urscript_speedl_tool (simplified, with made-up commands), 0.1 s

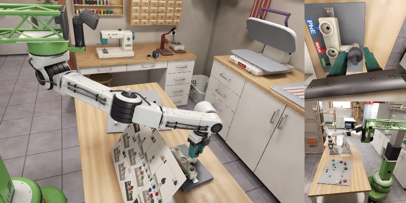R 248 696 690, 0 100 0, 82 0 58, 45. Base. Camera 769, 4 53 85, 100 -7 0

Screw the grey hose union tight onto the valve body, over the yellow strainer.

speedl(in_tool([-0.003, 0.005, -0.007, 0.00, -0.01, -0.03]), a=5)
rq_move(242)
set_base([0.000, 0.000, 0.00])
